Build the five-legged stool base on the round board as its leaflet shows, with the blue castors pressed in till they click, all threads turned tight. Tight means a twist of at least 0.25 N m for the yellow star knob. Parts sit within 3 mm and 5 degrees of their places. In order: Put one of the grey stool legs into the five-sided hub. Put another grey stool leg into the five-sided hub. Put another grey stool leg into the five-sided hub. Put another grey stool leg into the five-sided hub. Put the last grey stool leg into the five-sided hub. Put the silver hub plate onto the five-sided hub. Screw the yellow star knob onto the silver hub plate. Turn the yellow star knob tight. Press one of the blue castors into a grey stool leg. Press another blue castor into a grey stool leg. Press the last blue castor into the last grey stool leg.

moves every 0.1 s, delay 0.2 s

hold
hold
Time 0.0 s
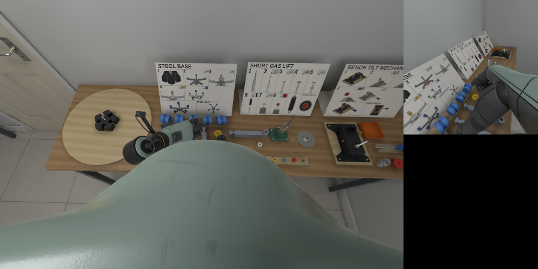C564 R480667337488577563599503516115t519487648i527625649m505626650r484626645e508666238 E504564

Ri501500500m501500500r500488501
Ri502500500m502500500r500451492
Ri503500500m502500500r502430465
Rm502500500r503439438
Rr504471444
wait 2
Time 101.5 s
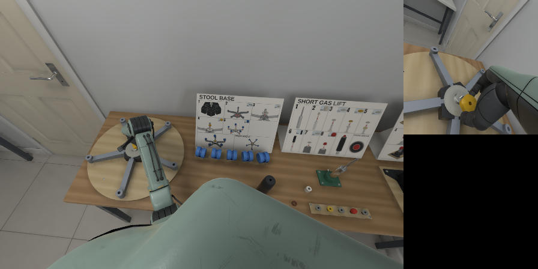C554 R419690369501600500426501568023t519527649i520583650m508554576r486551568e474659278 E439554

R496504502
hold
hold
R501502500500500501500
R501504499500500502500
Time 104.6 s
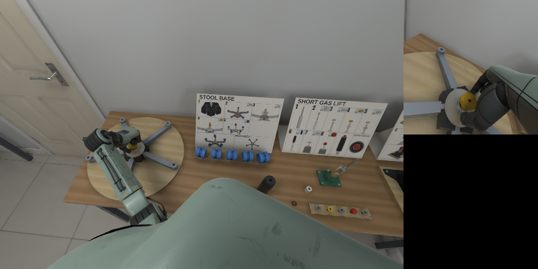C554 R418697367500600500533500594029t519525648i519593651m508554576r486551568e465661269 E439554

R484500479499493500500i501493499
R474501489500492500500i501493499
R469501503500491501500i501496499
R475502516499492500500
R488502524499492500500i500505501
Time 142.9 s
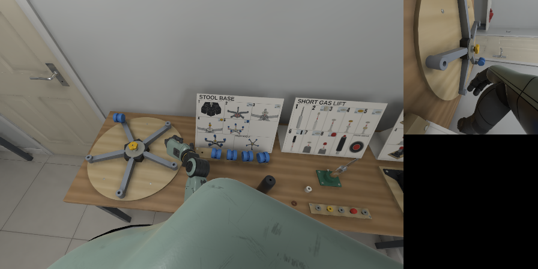C554 R485691365519557580403499524068t519512649i531599650m508599650r487548580e490670232 E439554

R550503479
R549504479499503499500
R547504481
R536503485
R524502490500502500500
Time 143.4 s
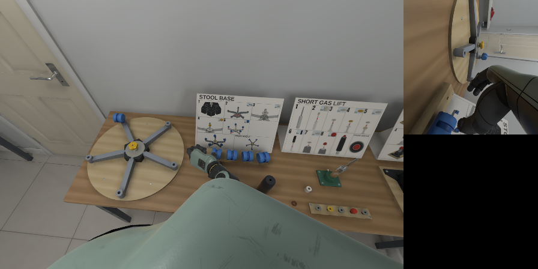C554 R511692353522557579404499527068t519512649i531599650m508599650r487548580e487670229 E439554

R513502496
R504501499
R501500500
hold
hold
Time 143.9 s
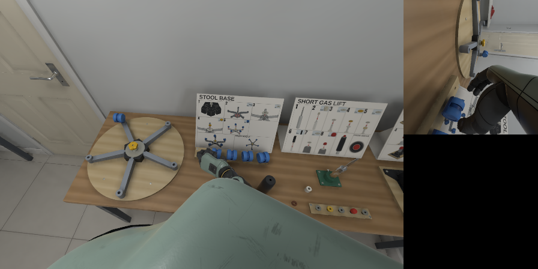C554 R518693350523557579404499528068t519512649i531599650m508599650r487548580e487670230 E439554

hold
R500501500
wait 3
R503508506500499499500t500503500i500497500m500497500
R505515513t500505500i500495500m500495500
R506518517t500505500i500495500m500495500
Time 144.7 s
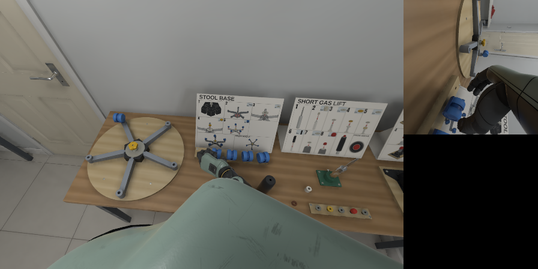C554 R518693351523557579404500528068t519512649i531599650m508599650r487548580e487670231 E439554

R506517517500499500500t500505500i500495500m500495500
R505515514t500504500i500495500m500495500
R503511510t500504500i500495500m500495500
R501506505t500504500i500495500m500495500
Rt500504500i500495500m500495500
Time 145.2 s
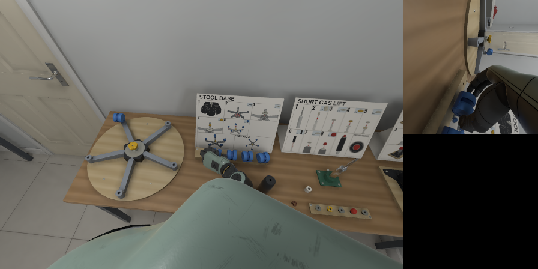C554 R521702359522557579404500527053t519519649i531591650m508591650r487548580e492670237 E439554

R500500500t500504500i500495500m500495500
Rt500504500i500495500m500495500
Rt500505499i499497499m500497499
Rt501518496i499492498m499493497r500501497
Rt502529493i498487497m499488496r500500496
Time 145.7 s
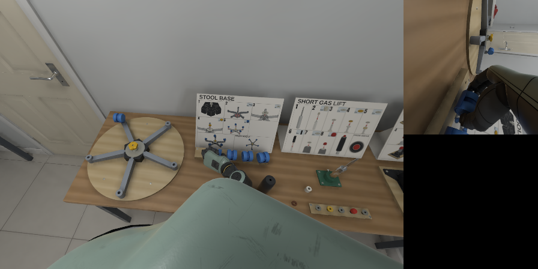C554 R521703360522557579404500527044t519522649i531585650m508586650r487548580e492670237 E439554

Rt503532492i499485497m499486495
Rt503532492i498483496m500484495r500500497
Rr500500497
R500499500r500500497
R501494500r500501497
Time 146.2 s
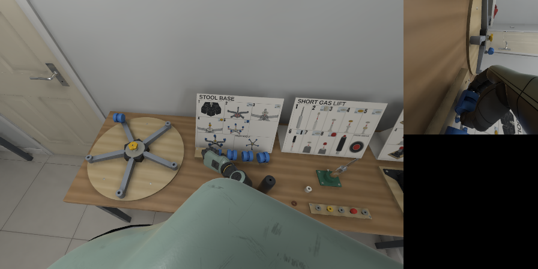C554 R521703360522557579404500527041t519525649i531585650m508585650r487549575e492670237 E439554

R500487500r500501497
R495479499500499500500
R487475498500497500500r500501497
R474479498500493500500
R462486498500490500500
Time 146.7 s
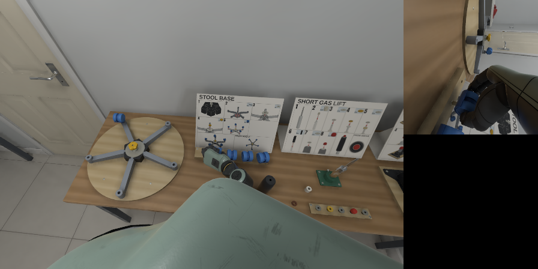C554 R519697360521557579403500526041t519525649i530585650m509585650r487549571e492670237 E439554

R455490498500489500500t503532491r500501498
R451493497500488500500
R450494497500487501500
R449495497500486501500
R449495498500486501500
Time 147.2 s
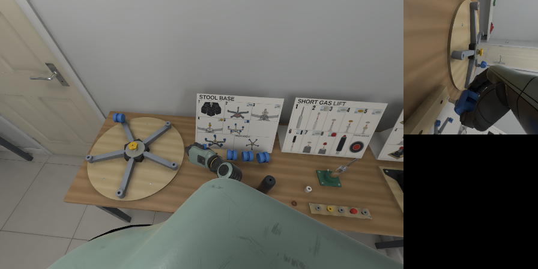C554 R496690359507557582400501507041t519525649i530585650m509585650r487551567e491670235 E439554

R450495499500486501500
R450495498500485501500
R450495498500485500500
R450495499500485500500
R450495499500485501500
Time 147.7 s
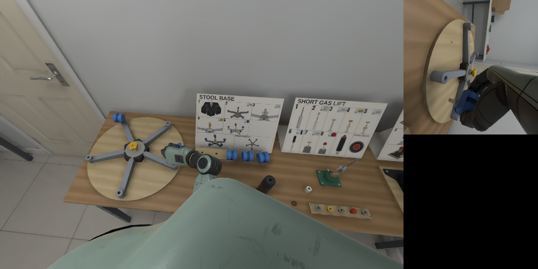C554 R468687358485558580402501481041t519525649i530585650m509585650r487551567e491670239 E439554

R449495499500485501500
R449496499499485501500
R449496500499485501500
R450496500500485501500
R450497499500485501500
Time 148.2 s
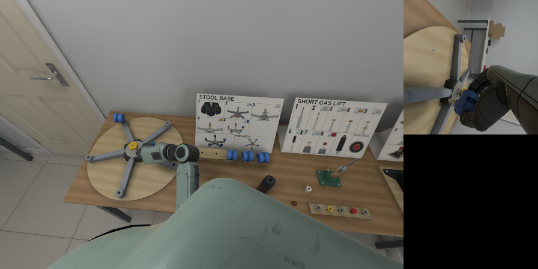C554 R439685357464558573410501456041t519525649i530585650m509585650r487551567e490669250 E439554

R449497499500485501500
R449497500500485501500
R449498501500485500500
R449499501500486500500
R449500501500486501500
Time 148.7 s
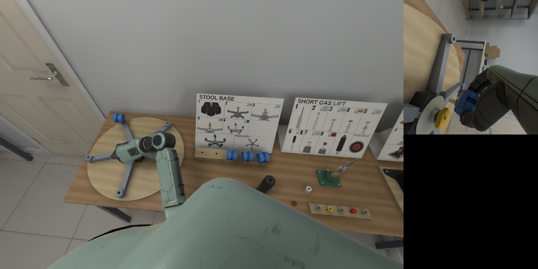C554 R410683357446558561426501433041t519525649i530585650m509585650r487551567e482665266 E439554

R449501501499486501500
R449502502499487500500
R450503503500487500500
R451504503500488501500
R457506503500490501500
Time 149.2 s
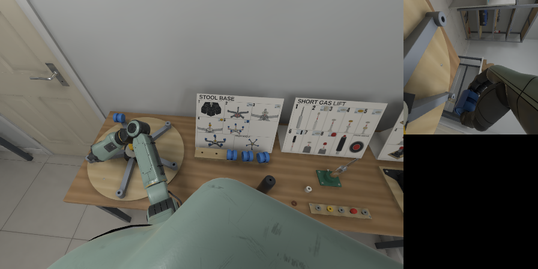C554 R381684357432558545445500416041t519525649i530585650m509585650r487551567e468655283 E439554

R464508503500492500500
R475508502500494500500
R486508501
R495506501500499500500
hold
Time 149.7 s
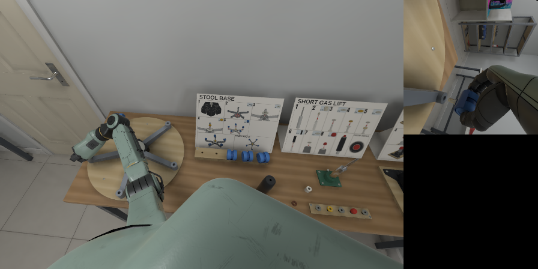C554 R361688358425558533459500409041t519525649i530585650m509585650r487551567e457644294 E439554

hold
hold
R501504500
R502507499
R502508500
